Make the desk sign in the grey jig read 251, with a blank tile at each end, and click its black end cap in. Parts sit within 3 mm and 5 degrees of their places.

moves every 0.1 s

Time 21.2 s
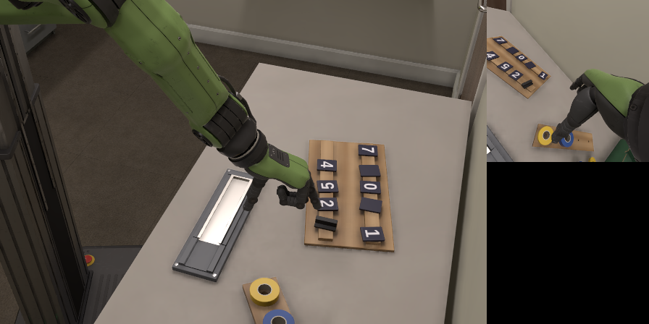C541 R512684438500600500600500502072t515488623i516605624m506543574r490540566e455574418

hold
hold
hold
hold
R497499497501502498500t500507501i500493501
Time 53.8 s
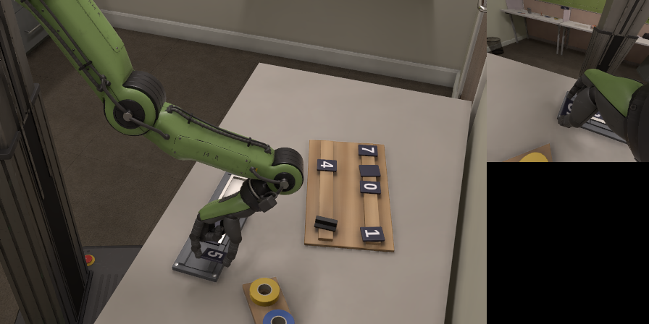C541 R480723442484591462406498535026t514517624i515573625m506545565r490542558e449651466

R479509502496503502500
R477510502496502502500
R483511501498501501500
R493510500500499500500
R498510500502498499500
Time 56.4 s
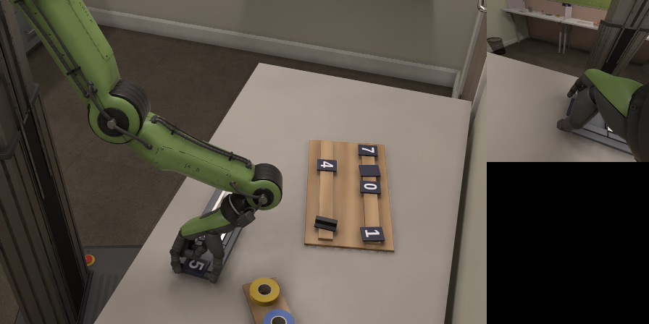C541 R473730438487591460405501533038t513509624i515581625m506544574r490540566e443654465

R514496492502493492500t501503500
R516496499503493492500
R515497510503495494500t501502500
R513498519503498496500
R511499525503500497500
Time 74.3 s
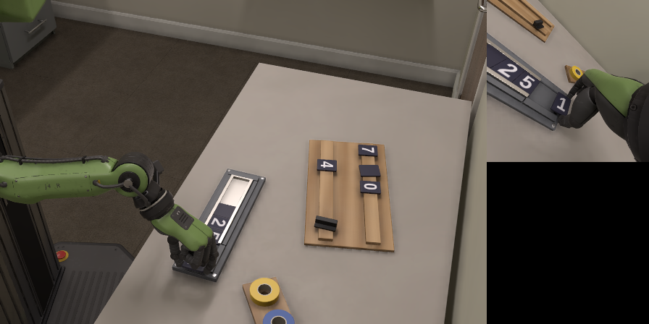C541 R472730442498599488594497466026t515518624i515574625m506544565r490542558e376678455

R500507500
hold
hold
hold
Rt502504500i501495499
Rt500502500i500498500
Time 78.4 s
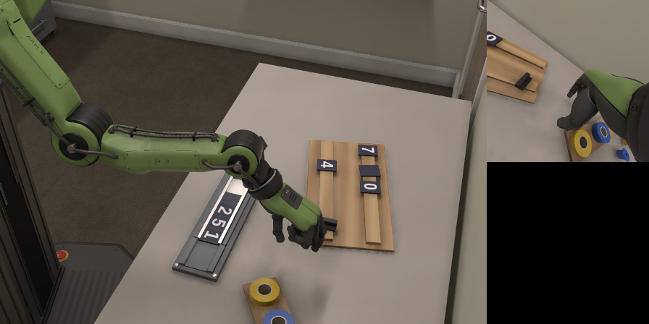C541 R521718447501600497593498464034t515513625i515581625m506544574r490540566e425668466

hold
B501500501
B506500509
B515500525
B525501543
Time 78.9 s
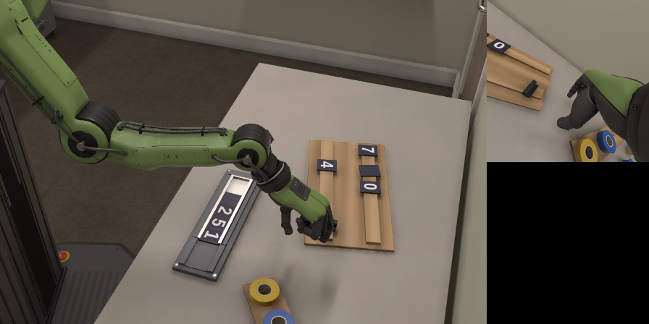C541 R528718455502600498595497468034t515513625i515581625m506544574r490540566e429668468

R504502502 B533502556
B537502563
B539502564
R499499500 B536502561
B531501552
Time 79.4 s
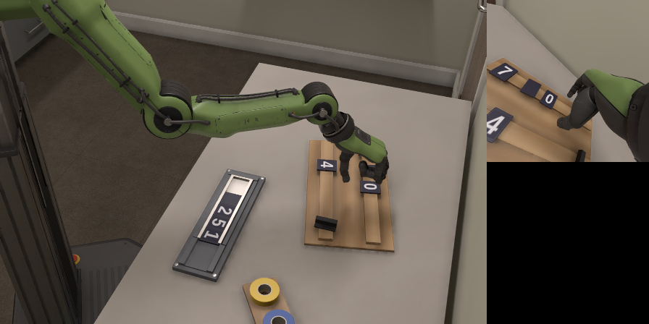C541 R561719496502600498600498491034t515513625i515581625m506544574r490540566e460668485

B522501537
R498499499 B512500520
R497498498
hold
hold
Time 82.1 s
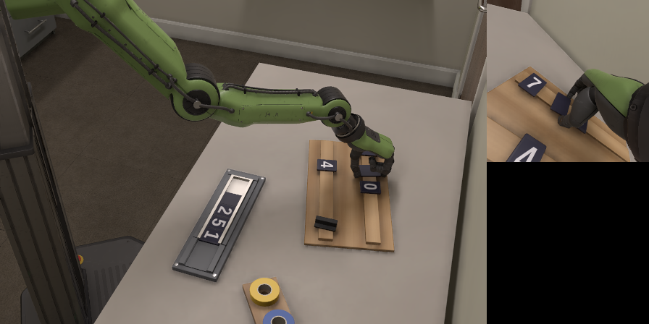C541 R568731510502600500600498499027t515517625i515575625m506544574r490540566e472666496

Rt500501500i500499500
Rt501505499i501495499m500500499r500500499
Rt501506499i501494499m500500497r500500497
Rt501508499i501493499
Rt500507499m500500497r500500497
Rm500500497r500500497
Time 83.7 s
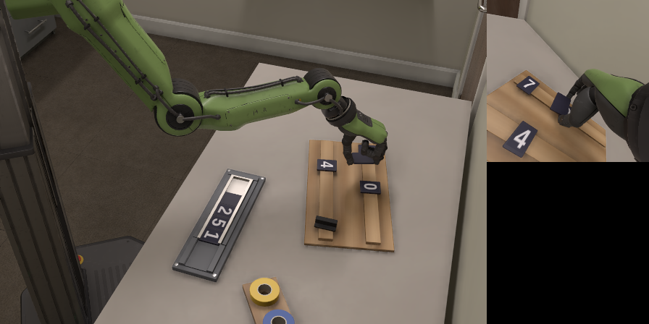C541 R560718506502600498600498497026t515518624i515574625m506545566r490541558e464671491

R456498477497503501500
R452500476497502500500
R452501475496502500500
R452501475496501501500
R453500475495500501500
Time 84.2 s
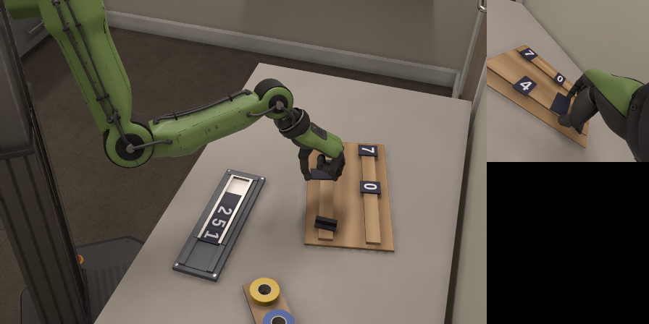C541 R535718492502600491600498494026t515518624i515574625m506545566r490541558e442678476

R452500475495500500500
R452500476496499500500
R454501477496499501500
R459501479496498501500
R470501484
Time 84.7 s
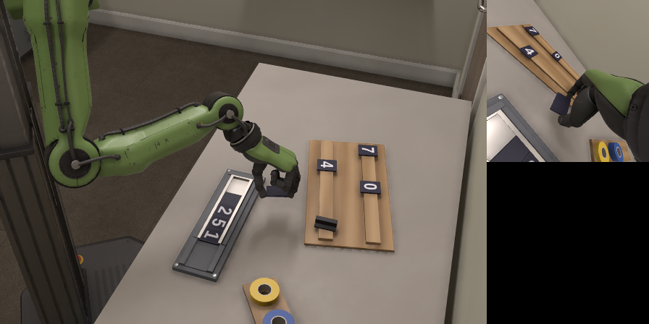C541 R511718480502599483600497496026t515518624i515574625m506545566r490541558e421674457

R481500490498499500500
R491500496
hold
hold
hold
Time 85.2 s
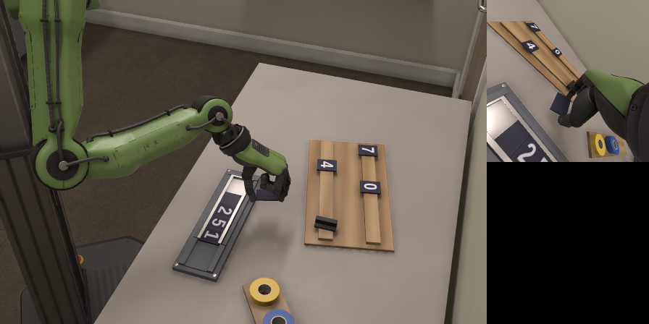C541 R508718478502598483600497497026t515518624i515574625m506545566r490541558e417671452

B498500495
R500500500500500500500 B493500482
R499500499 B486500463
B480501446
B477501437
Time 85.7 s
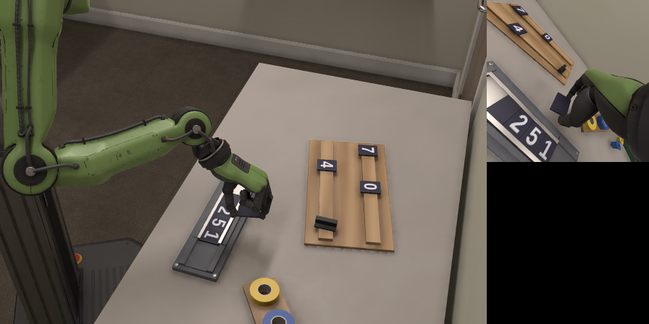C541 R495718464500598482599498485026t515518624i515574625m506545566r490541558e405671449

R497499499 B477501438
B480501446
R502500501 B485501460
B492500480
R503500501
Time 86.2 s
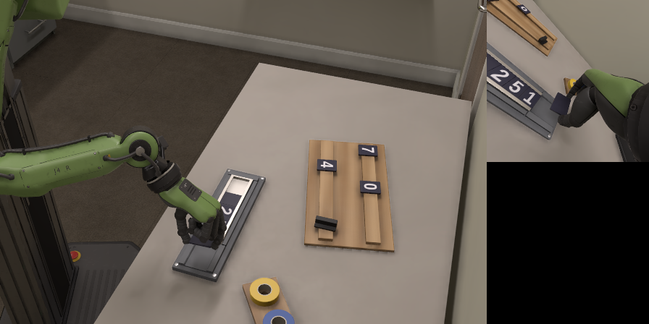C541 R475718448498598483596497471026t515518624i515574625m506545566r490541558e381671446

hold
hold
hold
hold
hold
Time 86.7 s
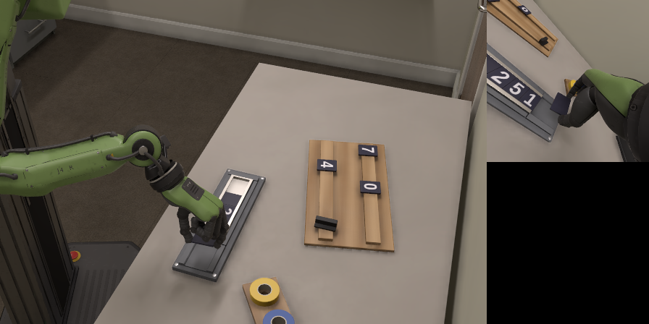C541 R476718448498598483596497472026t515518624i515574625m506545566r490541558e382671446

hold
R499504498500501500500
R495510494501502500500
R491518489502503500500
R489523485502504499500
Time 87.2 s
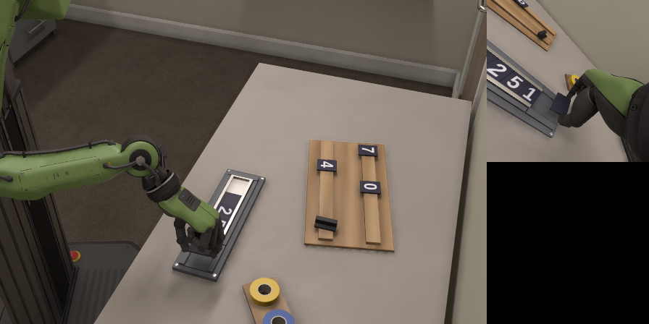C541 R474724445497599485595498469026t515518624i515574625m506545566r490541558e380670445

R491521487502503499500
R494516492502502500500
R497511496
R499508499
R500504500t501507499i500493499m500500499r500501500
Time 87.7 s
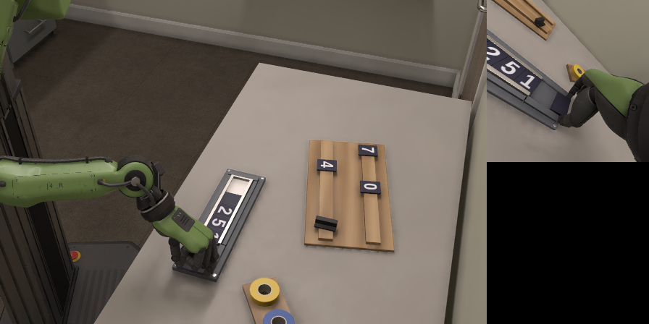C541 R472731442497599487594498466026t514518624i515574625m506545566r490541558e378669444

hold
hold
R500501499t502505500i501495500
R500501499500500499500t501502500i501498500
Rt500499500i500501500
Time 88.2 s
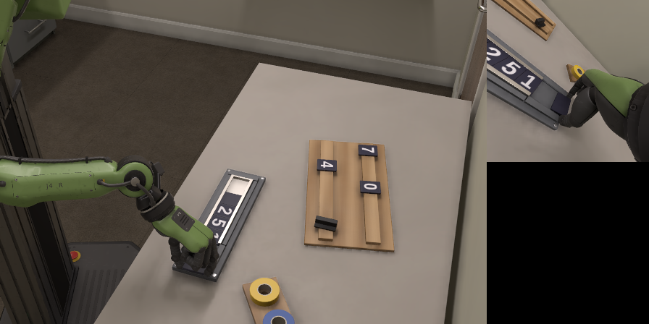C541 R472731442498599487594498466026t514519624i515575626m506545565r490542558e378669444

R500501498t500497500i500502500
R498501494501500498500t500496500i500503500
R494500490501499495500t500495500i500504500
R486500489502498495500t500494500m500499504r500499503
R480500492503497495500t501495500m500500506r500499505
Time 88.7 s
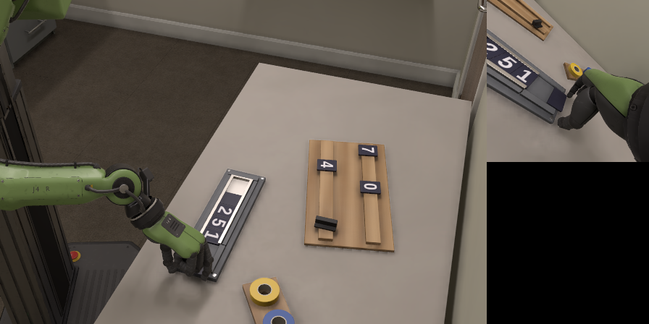C541 R468731439503599490594494468034t514513624i515580625m506544567r490541560e374665440

R480499502504496496500t501498500i500501500m500499507r500499505
R484499511504496498500t501500500m500500505r500499504
R494499521r500499503
R504500526502498500500t500501500m500500502
R509501529
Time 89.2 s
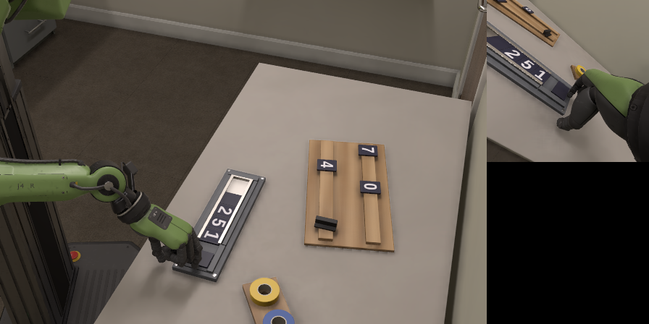C541 R464731448506600495596492473035t515512624i515580625m506544574r490540566e368663440

R510500529502498500500
R509500529502498499500
R509500528502498499500
R508500524502498500500
R507499519
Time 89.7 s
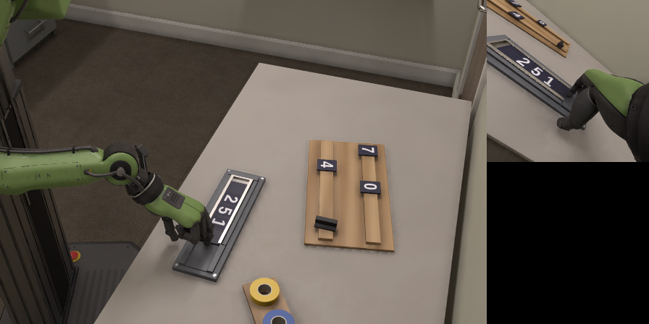C541 R469730462507600499597493476034t515513624i515580625m506543574r490540566e370672454

R503493510
R501486504500501501500
R502478500499502502500
R508472500499503502500
R520477502499504502500
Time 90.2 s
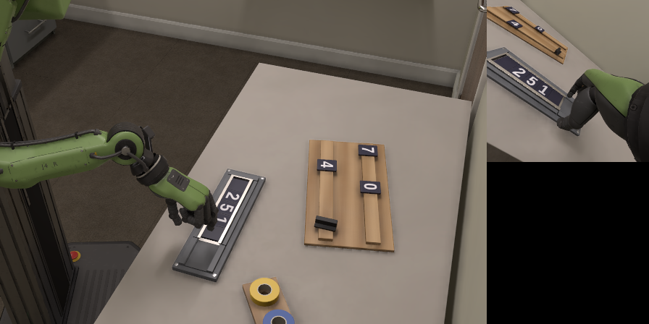C541 R472720463505600497596495472034t515513624i515580625m506543574r490540566e373673454

R532487505500504501500
R544495506501503501500
R551498506502503501500
R554499506502502500500
R554500506503502500500
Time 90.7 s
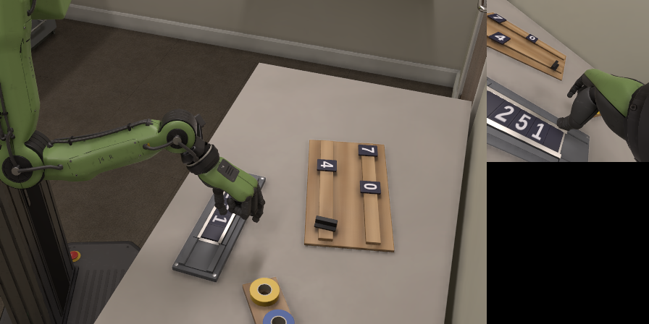C541 R497718466503600500594497467034t515513624i515580625m506544574r490540566e396681464

R554500506503501500500
R555499507503500500500
R555499507
R554499506502500500500
R551500505502499500500
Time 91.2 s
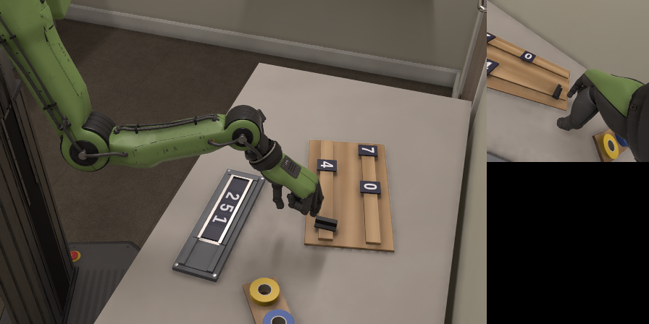C541 R525718470502600505594500467034t515513624i515580625m506544574r490540566e425678473

R546499505
R535499504501498500500
R522499502
R509500501
R502500500
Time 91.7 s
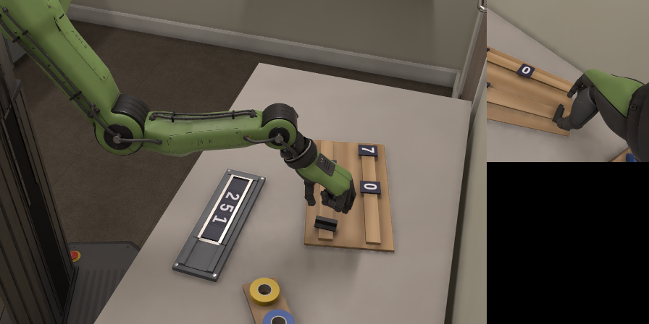C541 R539718472501600506595501469034t515513624i515580625m506544574r490540566e441671476

hold
hold
R500506500
R500512500
R500518500
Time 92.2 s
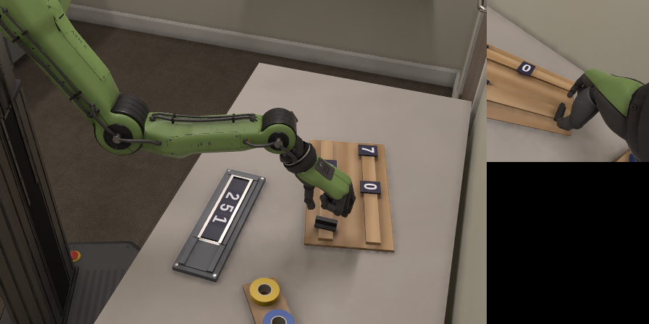C541 R539721472502600506595500469034t515513624i515580625m506544574r490540566e441671477

R500519500501500499500
R500517501
R500513500
R500507500
hold
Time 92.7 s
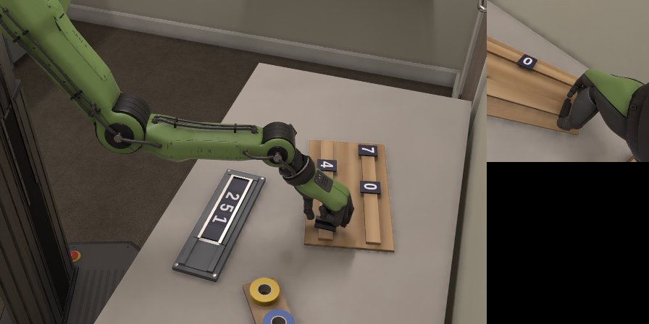C541 R539728472502600507595500469034t515513624i515580625m506544574r490540566e441670477

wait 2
Rt500504500i500496500
Rt500505500i500495500
Rt500505500i500495500
Rt500504500i500495500
Rt500504500i500494500
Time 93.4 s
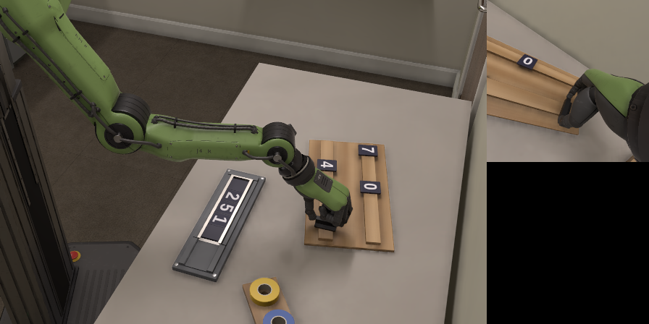C541 R539728472502600507595500469027t515517624i515575626m506543574r490540566e441671477

Rt500501500i500498500
Rt500505499i501494499m500500499r500500499
Rt501510499i502490498m500500497r500500497
hold
Rt501511498i501490498m500500497r500500497
Rm500500497r500500497
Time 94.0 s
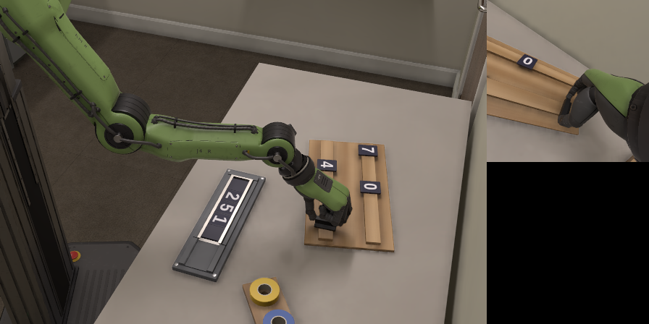C541 R539728472502600507595500469025t515518624i516573625m506544571r490540563e441671477

Rm500500497
Rm500500497r500500497
R500499500
R500494500t501510499m500500497r500501497e500495500
R500486500e500486500
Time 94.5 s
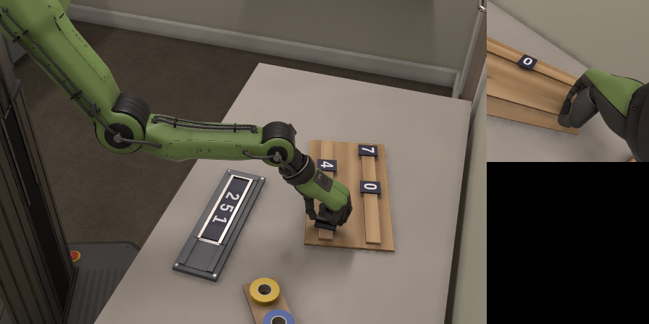C541 R539727472502600507595500469025t515518624i515573625m507544567r490540559e441670477

R500480500m500500497e500479500
R500479500m500500497r500501499e500477500
R499483500e500482500
R500490500e500490500
Rm500501499r499501499
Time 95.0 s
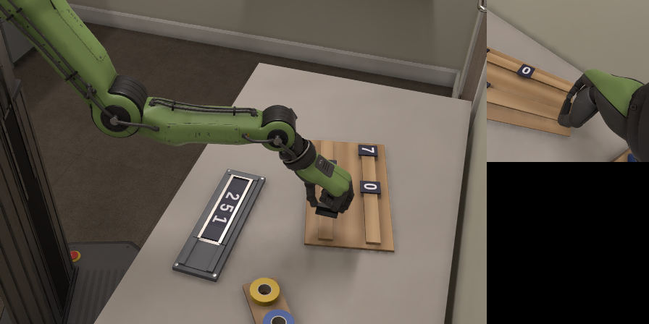C541 R539719472503600507595500469025t515518624i515573625m507544563r490542557e441661477

hold
hold
hold
hold
B500500492
B499500476
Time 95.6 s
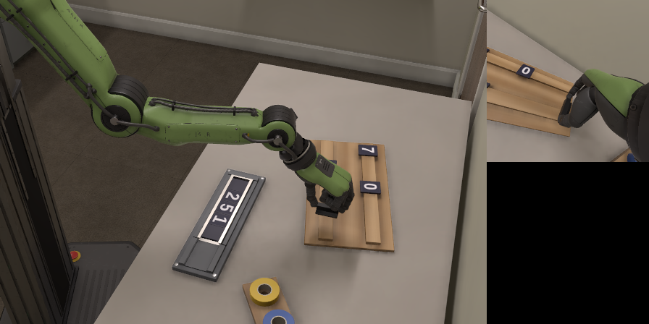C541 R538718471503600507595500468026t515518624i515573625m507545562r489543556e441661477

R499500499 B497500459
B496500451
B497500457
B499500475
hold
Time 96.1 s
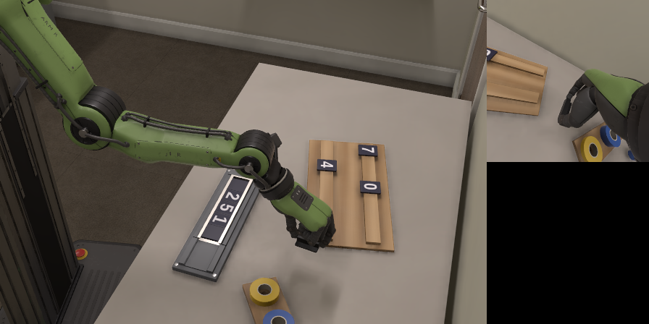C541 R527718449504600507590500455026t515518624i515573625m507545562r489543556e431661469

R503501502
hold
hold
hold
hold
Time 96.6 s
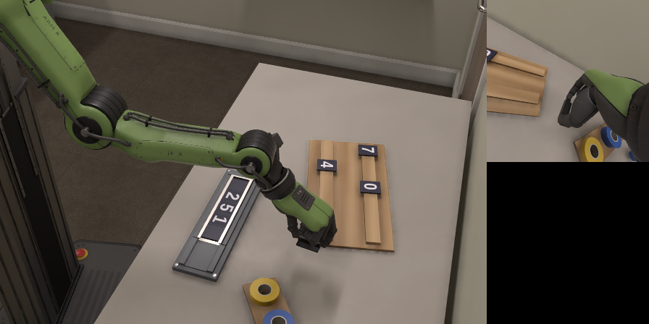C541 R528719450504600507590500456026t515518624i515573625m507545562r489543556e432661469

hold
R499500501498497502500
R497499501496493505500
R495498503493487510500
R493497504491481514500
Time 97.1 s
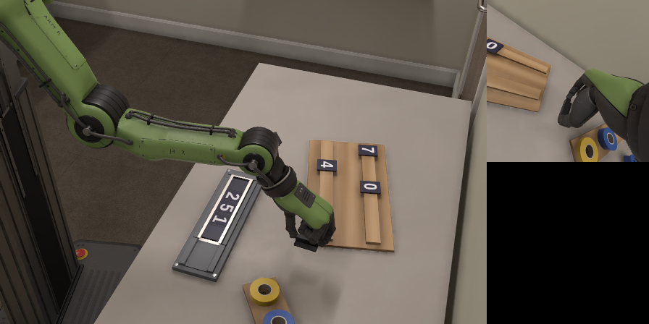C541 R526718450496600501594504465026t515518624i515573625m507545562r489543556e433660469

R491495504490477516500
R490494504490475517500
R489493504491474517500
R489491504492473517500
R489491504493472517500
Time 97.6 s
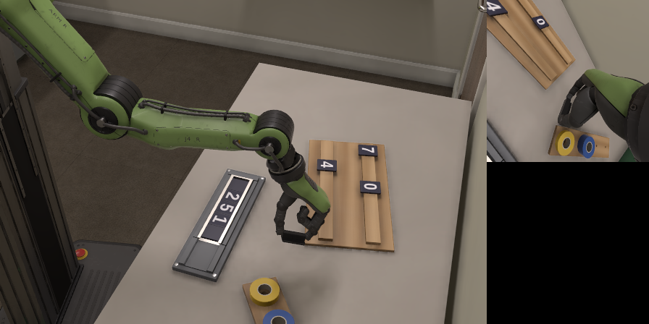C541 R520715451472593476595531506026t515518624i515573625m507545562r489543556e439656471

R489492504495472516500
R488494504496472516500
R488495504497471516500
R488497504498471515500
R487499503499471514500
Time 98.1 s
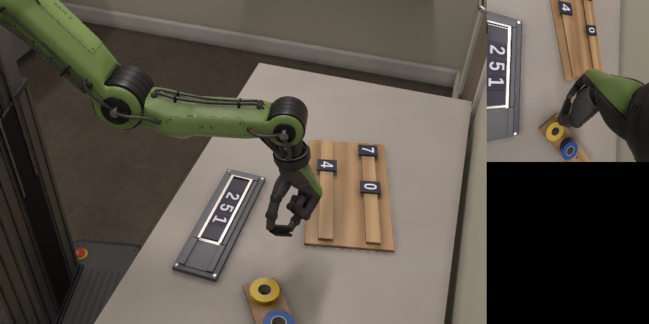C541 R513711452466581453568556547026t515518624i515573625m507545562r489543556e445652472

R487502503501470514500
R487503503502471515500
R488505502504474516500
R489507501505476517500
R490507502506476516500
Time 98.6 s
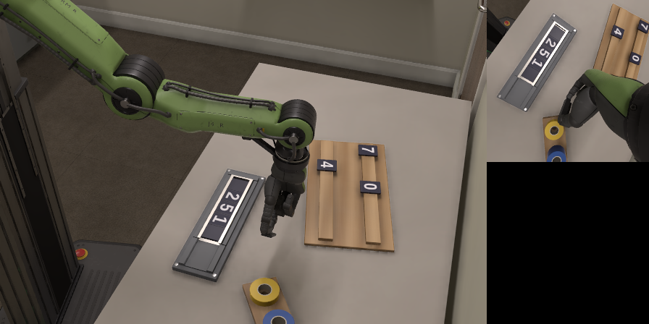C541 R507713453471575441520565573026t515518624i515573625m507545562r489543556e450647473

R489507502507475513500
R488506502506477507500
R489505502505478502500
R487505502506476504500
R487505501509473509500
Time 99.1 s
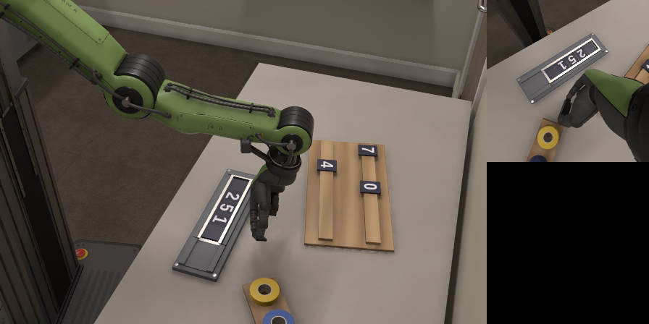C541 R502717454487579440477557579026t515518624i515573625m507545562r489543556e449649474

R487505500510472512500
R488503500512472512500
R487502500513473512500
R486500500514473511500
R485500499515473511500
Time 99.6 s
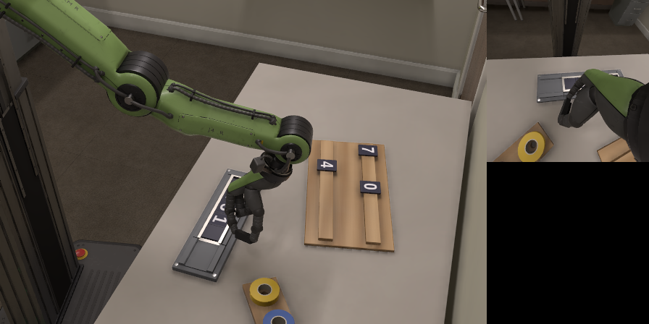C541 R495719454497589454431531565026t515518624i515573625m507545562r489543556e451647474

R484501499516474511500
R484503499517476511500
R483505500516479510500
R484506500512485507500
R485507501507492504500
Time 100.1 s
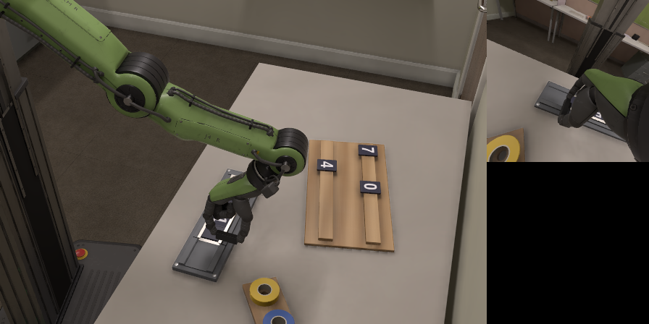C541 R487721455494598479407502537026t515518624i515573625m507545562r489543556e450646472

R491505501
R497502500501499500500
R501500500
R501500500500500500500
hold
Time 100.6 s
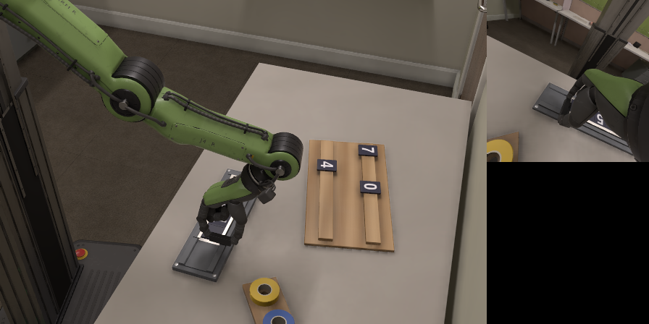C541 R484722455493598482406500533026t515518624i515573625m507545562r489543556e449648472

hold
R494503501499501501500
R488506502499501502500
R482510502499501502500
R480511502499501502500
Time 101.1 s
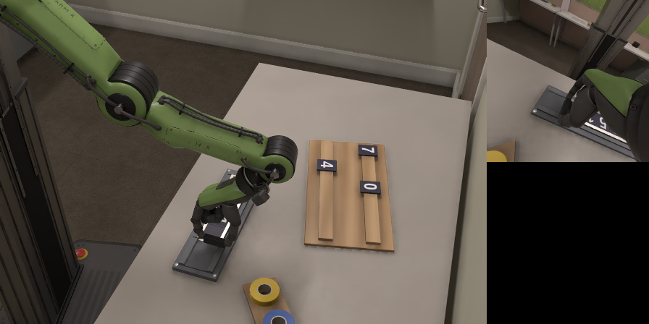C541 R480725456491598481406498535026t515518624i515573625m507545562r489543556e445652473

R485511501500500501500
R493508500500499499500
R498506500500499498500
R500505501500499498500
R501503503501499499500
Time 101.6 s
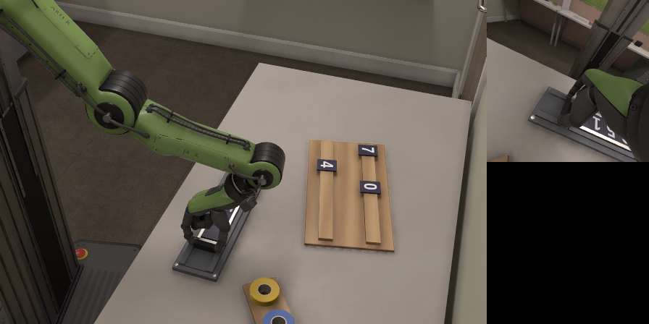C541 R476729456493598480406500534026t515518624i515573625m507545562r489543556e441656473

R501501505
R502500507
R502500506
R501500504500500500500
hold
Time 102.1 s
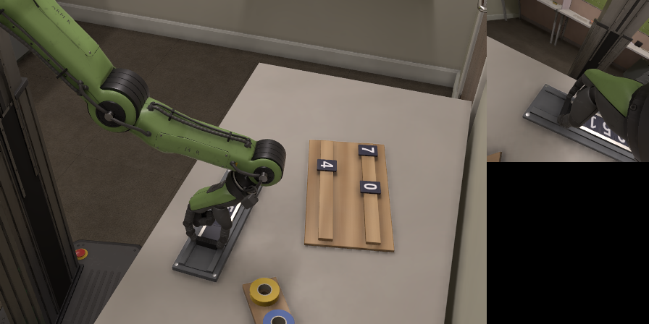C541 R477729459493598481406500533026t516518624i515573625m507545562r489543556e441656474

hold
hold
Rt500506499i500495499
Rt501500500i500499500
Rt500498500i500502500
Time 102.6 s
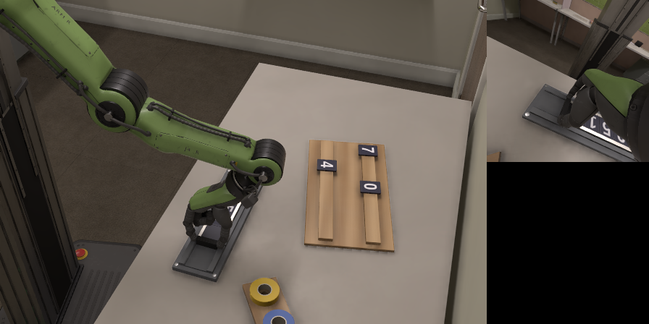C541 R477729459493598481406500533027t516517624i515573625m507545562r489543556e441656474

R500500500500500499500t500497500i500503500
R500500499499500498500t500497500i500504500
R499499497498501496500t500496500i500505500m500499503r500499502
R497497494495503494500t499498500i500505500m500499507r500499505
R496496491494503491500i500505500m500499509r501498508
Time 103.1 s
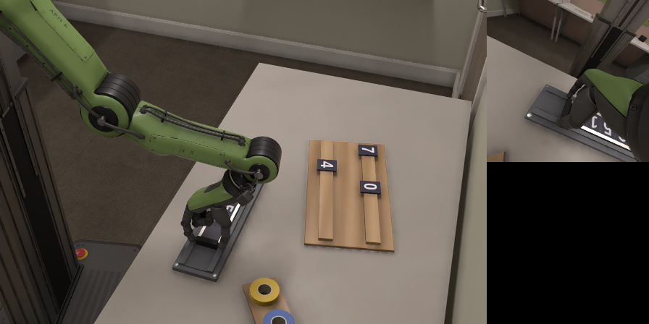C541 R477728457498597478407506535034t516513624i515579625m507544565r489542558e436659474

R500496491497500492500i500502500
R505498492500497495500m500500505r500499505
R514500493503494499500i500499500
R519502494505492501500r500500502
R519502497505495501500
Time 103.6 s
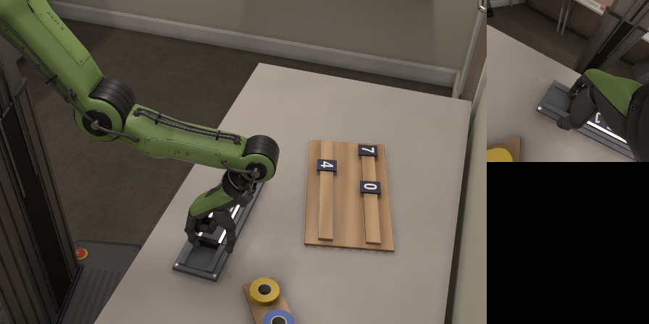C541 R481728453507598479405513529035t515512624i515581625m507543573r490540566e437658472

R513502502m500500501
R508501509
R506500514501500499500
R506500516501500499500
R506500517i498500500
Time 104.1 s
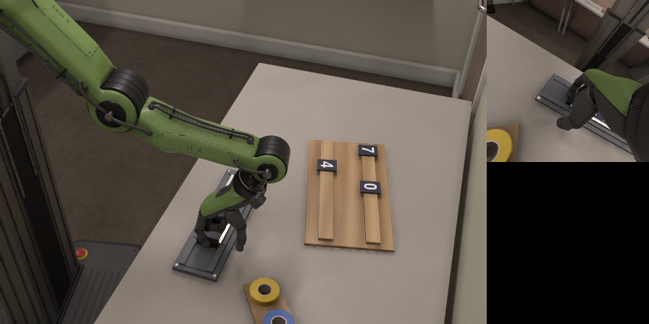C541 R485728455507598482405512528035t515512624i519581626m507543574r490540566e442654473

R506500516i495500500
R505500515500501500500
R503500509i492499499
R501499502499501500500
R499499497499500500500i492499499
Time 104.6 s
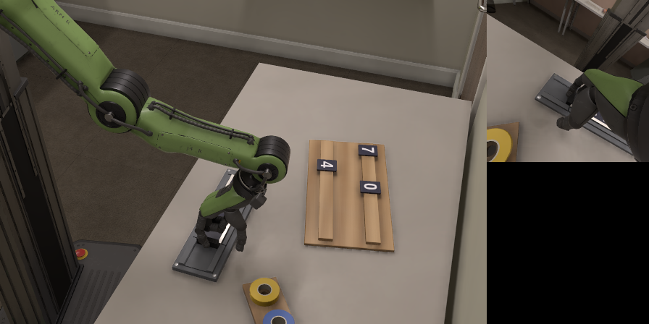C541 R485728455507598482405512528035t515512624i517581626m507543574r490540566e442655473

R498497494
R499491497499501501500i496499500
R501486503
R505489513500501500500i501500500
R507496521501501499500i502500500
